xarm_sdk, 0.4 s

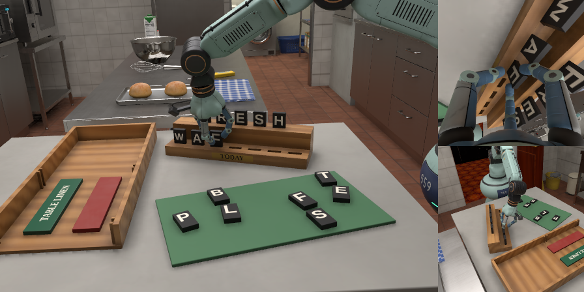R 587 -260 69, -13 -32 -94, -33 -88 34, 33, tips 0 -21 145, 23 12 146, -24 11 146. Base. Camera 596 841 481, -2 -93 -37, -100 4 -4
arm.set_servo_cartesian([586.8, -259.6, 69.1, 159.9, 0.8, -20.8])
arm.set_gripper_position(198)
arm.move_thumb(0.0, -20.7, 145.1)
arm.move_index(23.5, 11.7, 146.0)
arm.move_middle(-24.3, 11.0, 146.4)
base.move(0.0, 0.0, 0.0)

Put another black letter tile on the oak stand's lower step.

arm.set_servo_cartesian([585.8, -259.7, 74.2, 160.0, 0.9, -20.8])
arm.set_gripper_position(276)
arm.move_thumb(0.0, -31.5, 146.2)
arm.move_index(27.0, 15.9, 146.1)
arm.move_middle(-27.4, 16.1, 146.4)
base.move(0.0, -0.2, 0.0)
